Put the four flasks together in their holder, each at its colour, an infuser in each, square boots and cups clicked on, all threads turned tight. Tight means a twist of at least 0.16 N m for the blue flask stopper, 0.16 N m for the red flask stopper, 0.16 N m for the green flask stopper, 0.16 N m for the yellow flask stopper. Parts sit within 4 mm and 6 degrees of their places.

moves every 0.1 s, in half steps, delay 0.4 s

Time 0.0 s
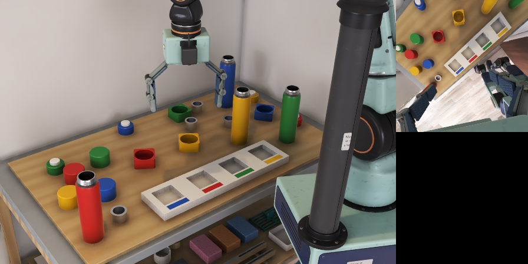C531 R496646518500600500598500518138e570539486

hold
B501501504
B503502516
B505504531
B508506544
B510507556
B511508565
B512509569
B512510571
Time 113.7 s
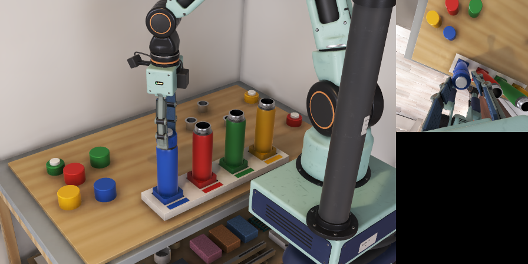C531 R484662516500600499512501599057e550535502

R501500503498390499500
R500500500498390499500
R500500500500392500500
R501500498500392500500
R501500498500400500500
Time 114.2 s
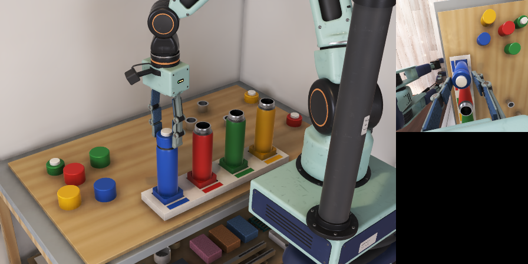C531 R484662516500600499421501561057e554537510

R500502500499438502500e512520531
hold
R500500500500498500500
hold
R500500500500504500486
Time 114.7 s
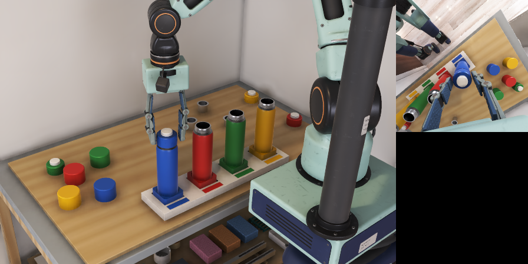C531 R484662516500600499405500469057e558543521

R500500500500518500500
R500500500500538500500
R498500499500570500500
R500500500500596500500
R500500500500606500494
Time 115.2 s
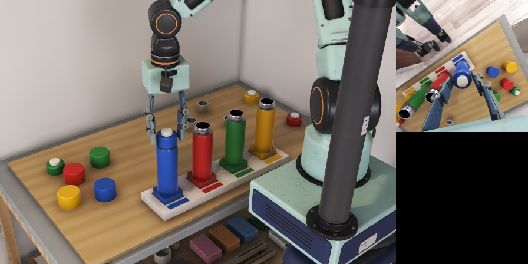C531 R484662516500600499405499468052e559544523

R500500500500608500500
R500500500500608500500
R500500500500608500500
R498500499502608501500e488488469
R498500499502608501500
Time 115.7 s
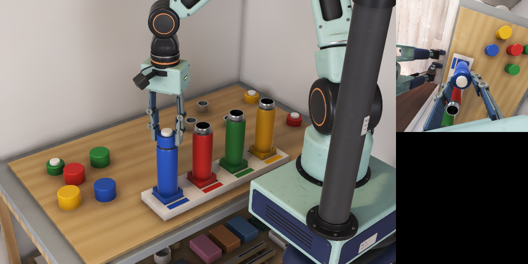C531 R484662516500600499411501545047e555539514

R500500500500608500500
R500500500500610500500
R498500499502608501500
R498500499501610498500
R499500502500608500500
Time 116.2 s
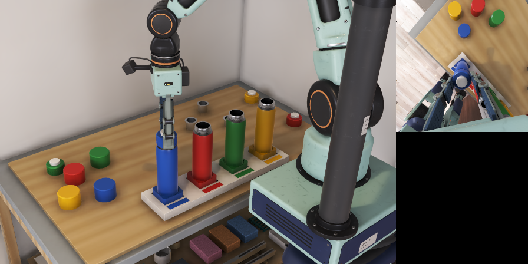C531 R484662516500600499493501600047e551535505

R499500502500608500500
R500500500500608500500
R500500500501610498500
R500500500501608498500
R499500502500608500500
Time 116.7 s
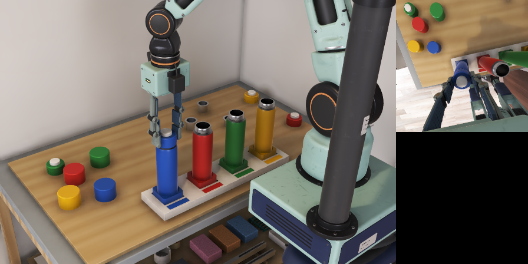C531 R484663516500600499582501557047e548534498

R499500502500608500500
R500500500500608500500
R500500500500608500500
R502500501500608500500
R502500501500610500500
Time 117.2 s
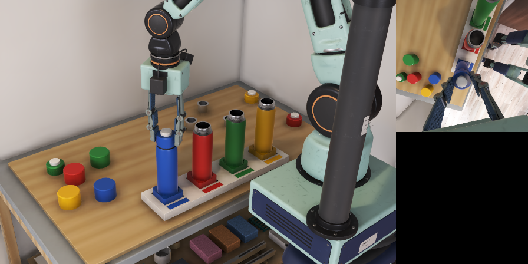C531 R484663516500600500591500458047e546533492

R500500500500602500500
R500500500501562498500
R500500500500522500500
R500500500500504500500
hold
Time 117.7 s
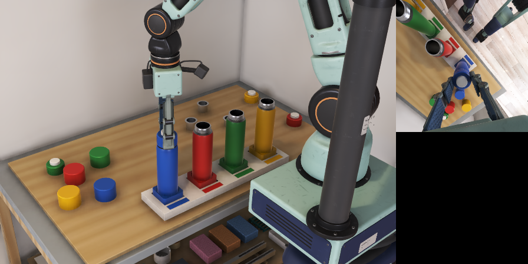C531 R485663516500600500511500401047e543533488

hold
R500500500500482500510e505502510
R500500500500460500500
R501500503500430500500
R500500500500404500500
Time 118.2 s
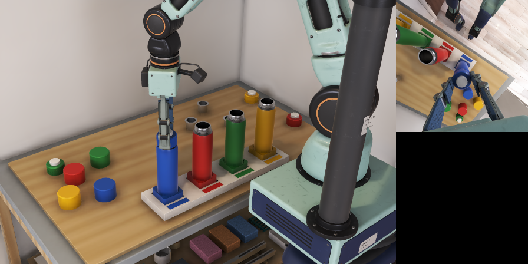C531 R484663516501600500493500400047e543533487

R500500500500392500500
R500500500498390499500
R500500500498392499500
R500500500499390502500
R503500499499388502500
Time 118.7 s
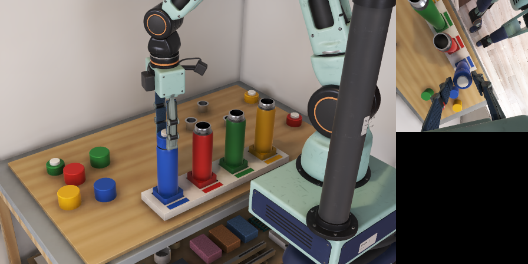C531 R484663516501600501551500414057e544533490

R502500501500390500500e510502522
R500500500500392500500
R500500500500390500500
R501500498500392500500
R500500500500390500500
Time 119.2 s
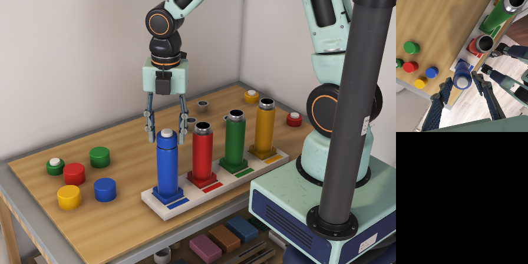C531 R485663516500600500600500501057e546533493

R500500500500390500500
R500500500500392500500e512510531
R500500500500392500500
R499500502500390500500
R500500500500390500500
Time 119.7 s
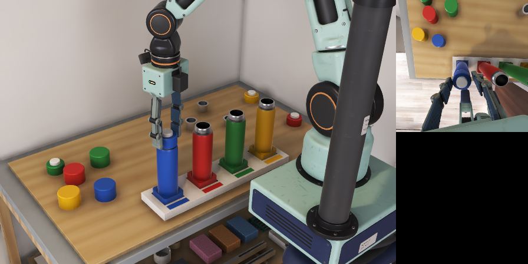C531 R484663516500600499548501588057e549534499

R500500500500390500500
R500500500500390500500
R500500500500390500500e515518542
R500500500500390500500
R500500500500392500500
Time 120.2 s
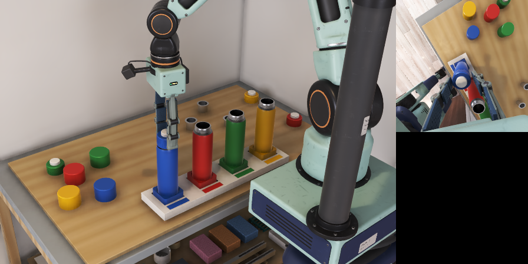C531 R484662516500600499449501586057e552536507

R500500500500390500500
R501500498500398500500e514528546
R500500500500438500500
R500502500500480500500
R498502499500498500500
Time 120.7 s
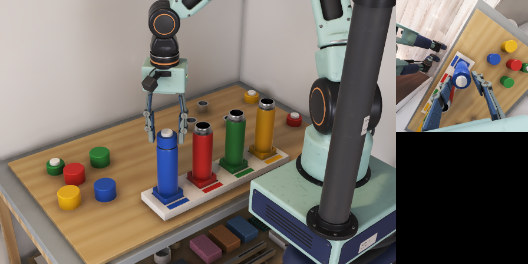C531 R484662516500600499400500498057e556541517

hold
R500500500500504500486
R502500501500518500500
R502500501500538500500
R501500498500568500500
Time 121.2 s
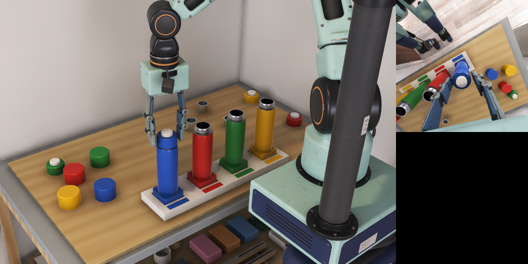C531 R484662516500600499408500461057e558545524

R499500497500594500500
R501500498500608500500
R500500500500610500493
R500500500500610500504
R500500500500610500500
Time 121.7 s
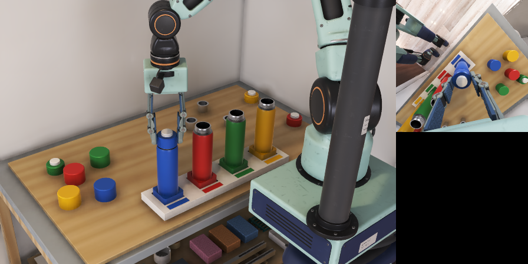C531 R484662516500600499400500499047e557542520

R500500500501610498500
R500500500501608498500
R498500499500608500500e491494476
R500500500500610500500
R500500500500610500500
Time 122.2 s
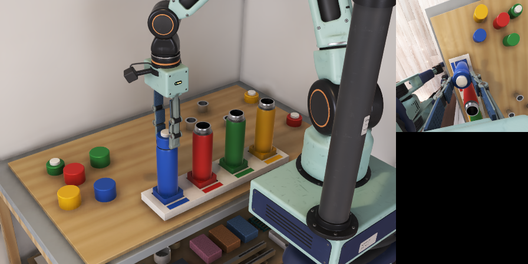C531 R485663516500600499449501586047e553537508

R498500499500608500500
R498500499500608500500
R498500499500608500500
R500500500500610500500
R500500500500608500500
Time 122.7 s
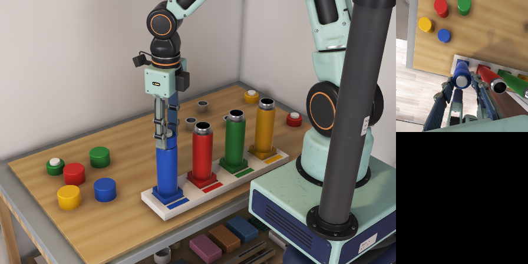C531 R485663516500600499549501587047e550534501

R500500500500610500500
R500500500500608500500
R500500500500610500500
R500500500500610500500
R500500500500608500500
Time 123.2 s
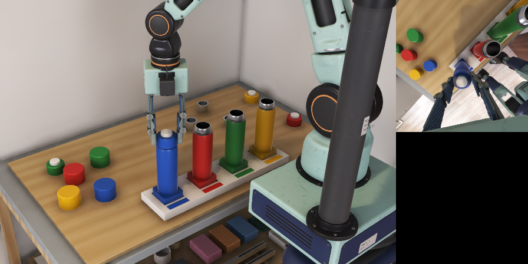C531 R484663516500600499600500503047e547533495

R499500502500610500500
R499500502500610500500
R500500500500604500500
R500500500500566500500
R500500500500526500500
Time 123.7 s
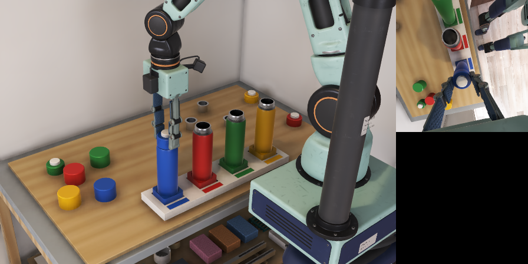C531 R484663516500600500554500416047e544533490

hold
R500500500
R500500500500502500525
hold
hold
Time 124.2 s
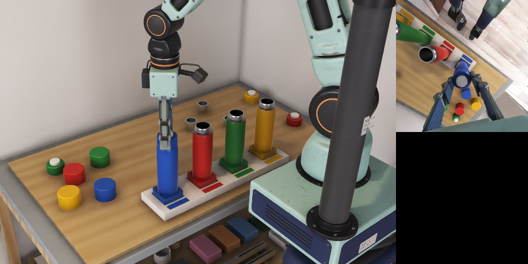C531 R484663516501600500498500400047e543533487

hold
hold
hold
R500498500
R500480500
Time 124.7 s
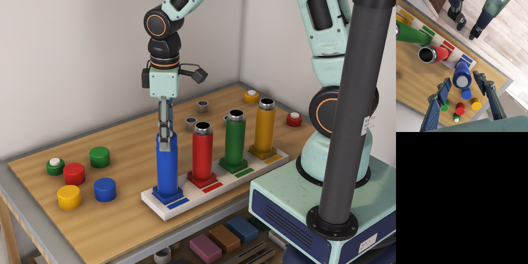C531 R484663516501600500497500400072e543533487

R496468500
R478494498500490500500
R453532500500476500500e456522530
R428562503500456500500
R414578507500440500500
R410584509500432500500
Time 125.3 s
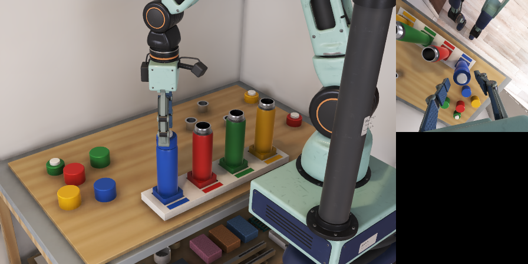C531 R483659516500600500498500400072e545532486

R409586515502428501500
R410586521501430503500
R413580520499436502500
R430564519501454503500
R451546512501470503500e467554527
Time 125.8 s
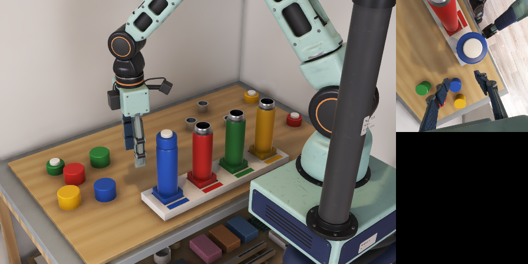C531 R463678518501600500546499411072e525544498

R475524506501486503500
R492508505501496503500
hold
hold
R500512500
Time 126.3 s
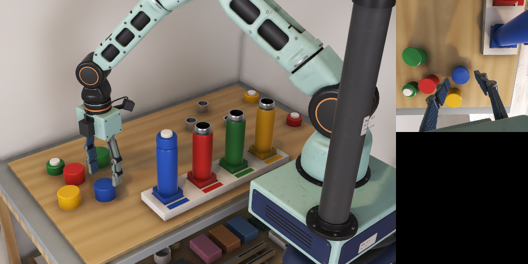C531 R444696522501600499580498440072e508565509

R498528499502500501500
R498538499
R501538498
R500532500
R500524500
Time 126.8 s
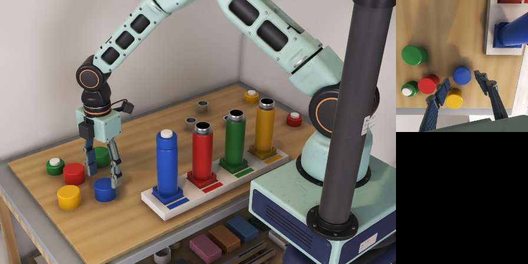C531 R444698522500600500580500440072e508566509

hold
R500504500
hold
hold
R500500500500500500474
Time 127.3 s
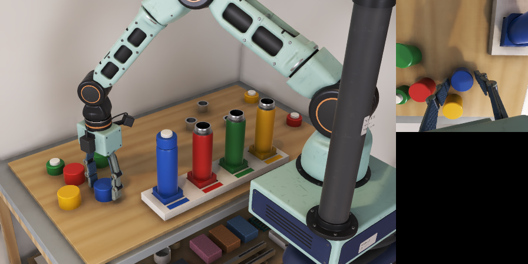C531 R444707522500600500580500440072e504572510

hold
hold
hold
hold
hold
R500496500
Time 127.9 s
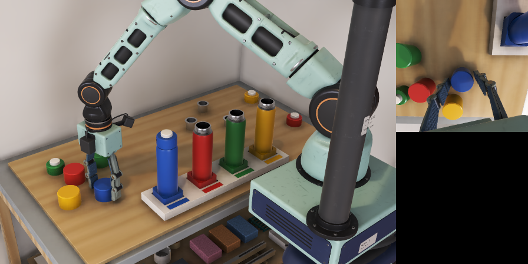C531 R444707522500600500580500440065e504572510

R500474500
R500448500
R504416500
R511392497
R522380495501500498500e555430482
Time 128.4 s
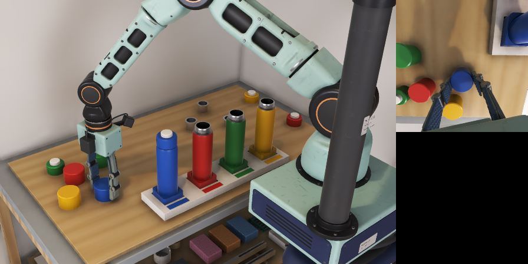C531 R444707522500600500580500440055e504572510

R531382491503498495500e558432477
R547388488507496492500
R558394486511494490500
R571400482513494489500
R584414480512496488500
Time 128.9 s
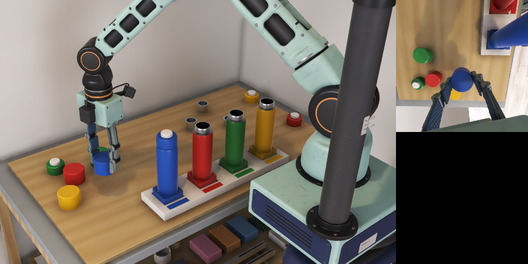C531 R446683521499600501580501440055e514557506

R597438481512496488500
R605464484511496490500
R589488488508496491500
R563502491504498493500
R533506496
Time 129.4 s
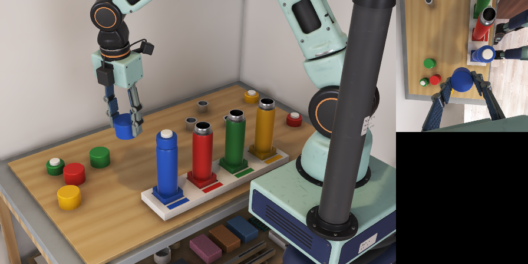C531 R463654517506599511583501444055e533538493

hold
hold
R500502500
R500504500
R501522498
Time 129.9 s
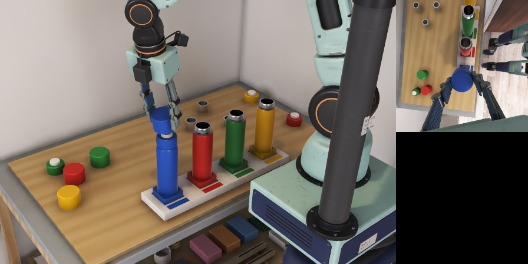C531 R483650514511598518585500447054e547531484

R499540497501498498500
R502532501
R504512505499500502500
R506506506488500509500
R505508508477500514500
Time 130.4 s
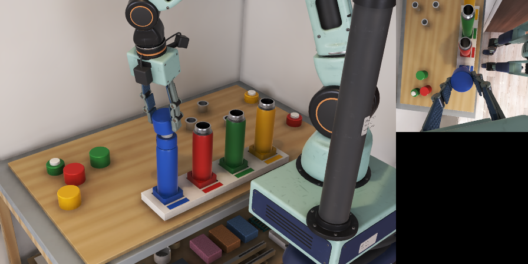C531 R483652514511598517584500446054e545531485

R503514507477500514500
R501518503481500512500
R500522500489500507500
R500520500
R500514500
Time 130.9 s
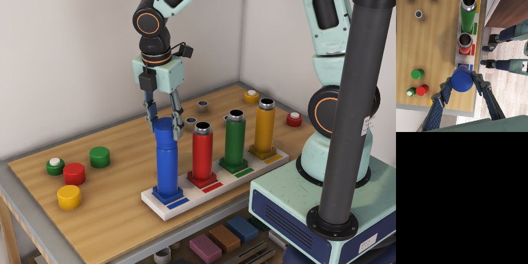C531 R484657515506599509585500447055e546532487

R500510500
hold
R500508500
hold
hold
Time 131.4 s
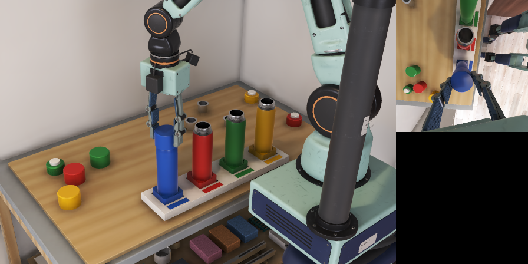C531 R484662516500600500585500447055e546533491

R500512500
R500516500
R500514500
R501510498
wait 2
R500516500
R500520500
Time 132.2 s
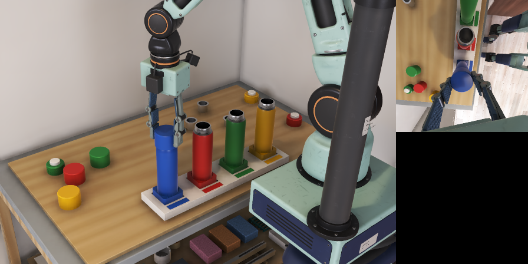C531 R484662516500600500585500447055e545533491

R501516498
R500508500
hold
hold
R501496498501498498500
R498486499501494498500
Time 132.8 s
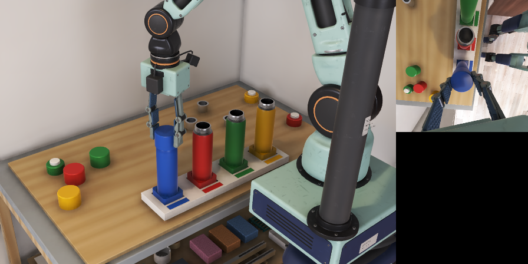C531 R484662516500600500585500447055e545533491

R500484500
R500490500500498500500
hold
hold
R500510500
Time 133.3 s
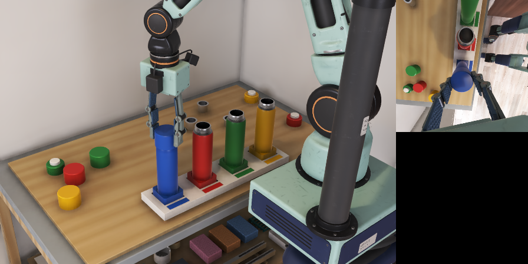C531 R484661516501600501586500449054e546533490

R500518500
R500514500
R500504500
hold
hold
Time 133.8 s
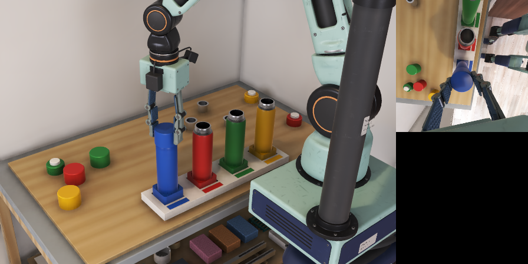C531 R484661516501600501587500450054e546532491

R500506500500500500514
hold
hold
hold
R500486500
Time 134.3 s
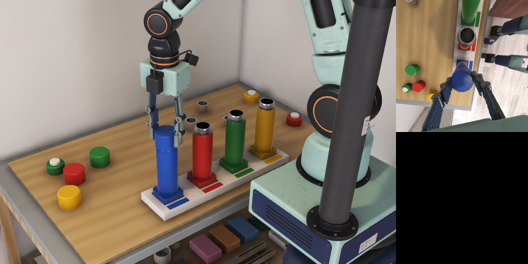C531 R484662516501600501587500450055e545533491

R500462500
R503446511
R509444531
R517462564
R525486594e507506535
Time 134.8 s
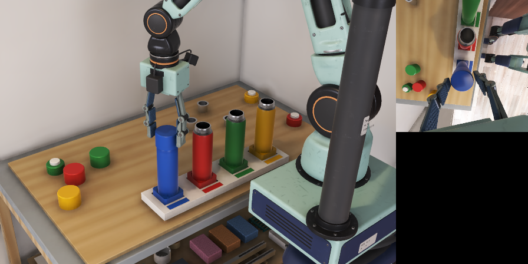C531 R484661516501600501587500450069e546533491

R527510614
R524530619498502499500
R517542615
R512552612
R510558611
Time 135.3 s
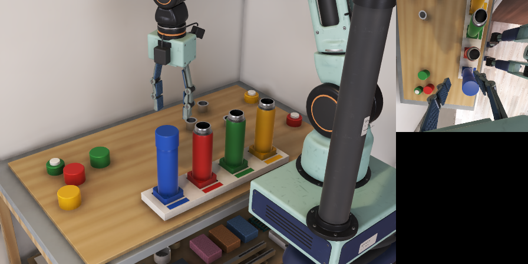C531 R489651532500600500586500450069e551531491

R510562608
R511566607
R511568607503502502500
R511570607
R510570604
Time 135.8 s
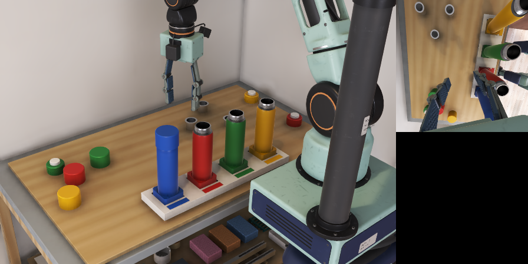C531 R493664564501600499586498449069e545541512

R509572601
R510576599
R507570581
R505556554502502501500
R501538529
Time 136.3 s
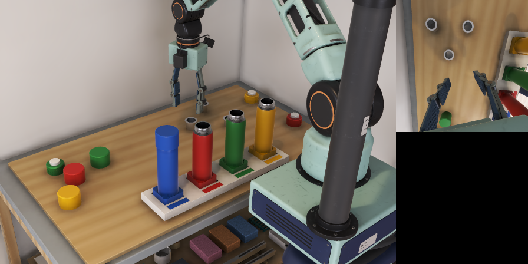C531 R497683592501600499586499448069e540560533

R498518511
hold
hold
hold
R497510501501500498487
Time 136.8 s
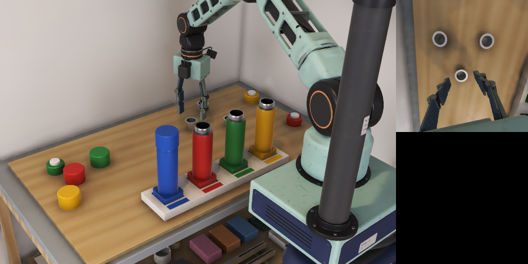C531 R499699608501600499585499447069e538580546

R497518501e501512505
R497520501
R501516503502500501500
R500510500
hold
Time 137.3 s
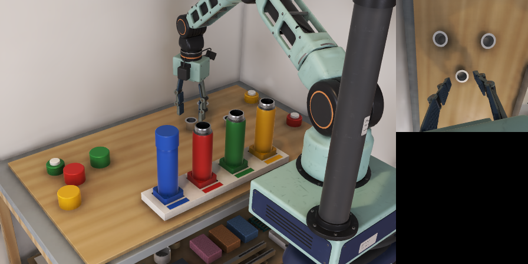C531 R498700608501600500585499448062e538580546

R500500500
hold
R500500500500500500479
hold
hold
hold
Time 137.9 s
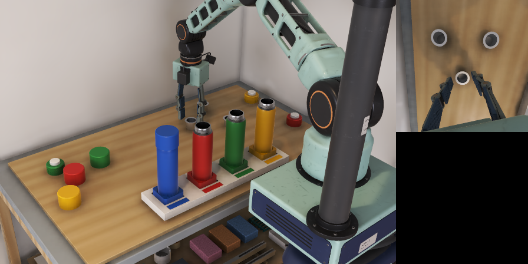C531 R498703608501600501585500448056e538582547

hold
hold
R500496500500500500494
R500478500
R500456496
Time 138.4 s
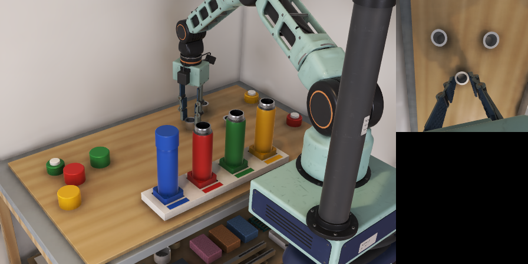C531 R498703608501600501585500448039e538582547

R502432478500502500500
R506422455501504498500
R510424429502506497500
R512434409503506495500
R511440400503508495500
R511442397503508495500
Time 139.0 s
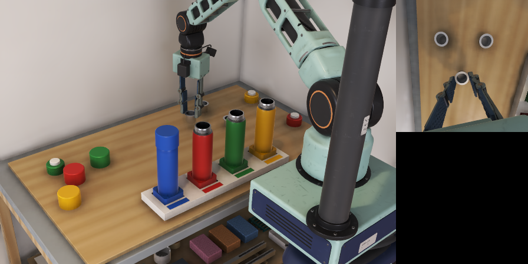C531 R498694607501600501585500447038e539575544

R509442400501508494500
R505438403501508494500
R501432405503508495500
R498430406503508495500
R502436403503508495500
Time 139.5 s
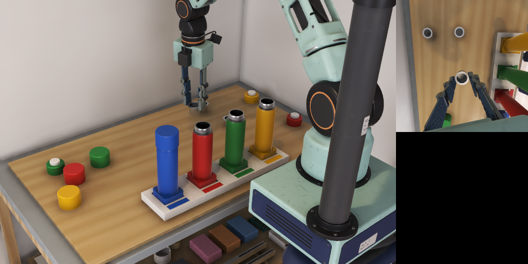C531 R501675583504600506582500442038e541550524

R505444398503508495500
R509460396502508497500
R515476397
R514492418499502497500
R509502442
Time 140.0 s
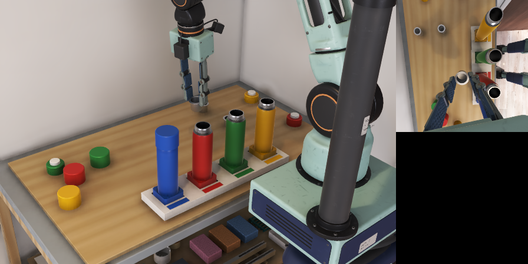C531 R502657557508599510577500436038e547535500

R503504472
hold
hold
hold
R500512500500502500500
